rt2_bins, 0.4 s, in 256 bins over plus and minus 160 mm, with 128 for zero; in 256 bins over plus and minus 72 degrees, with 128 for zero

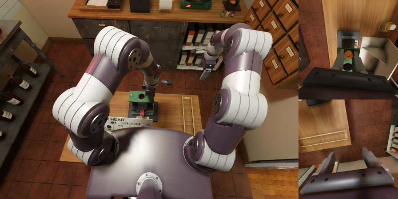R 524 -284 312, 0 0 -100, 100 0 0, 83. L 377 9 260, 0 -1 -100, -99 14 0, 27. Base. Head 3 63. Camera 7 2 934, 45 2 -89, 5 -100 0

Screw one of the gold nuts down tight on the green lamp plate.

0 128 128 128 128 128 128 29 128 128 127 128 127 44 255 128 128 128 128 128
